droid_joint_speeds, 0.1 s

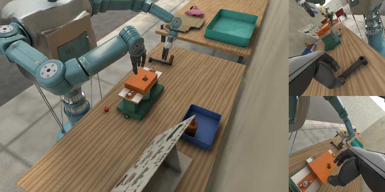R joints 90 16 -68 79 102 -79 -38, 483 22 268, 0 0 -100, -18 98 0, 44, tips 15 18 125, 24 76 126, 6 76 125. L joints 72 70 -87 61 132 -75 -96, 418 476 57, -12 -4 -99, -26 97 -1, 30, tips 15 -24 124, 21 -69 126, 4 -70 126. Torso joints 309. Base. Camera 861 -609 797, -35 63 -69, 87 49 1

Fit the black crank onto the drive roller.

[0.00, 0.01, 0.00, 0.02, 0.00, 0.00, 0.01, 0.55, 0.000, 0.000, 0.000, 0.000, 0.000, 0.000, 0.000, 0.000, 0.000, -0.15, -0.10, -0.02, 0.03, -0.08, 0.24, 0.01, 0.68, 0.000, 0.000, 0.000, 0.000, 0.000, 0.000, 0.000, 0.000, 0.000, 0.000, 0.000, 0.000, 0.00]
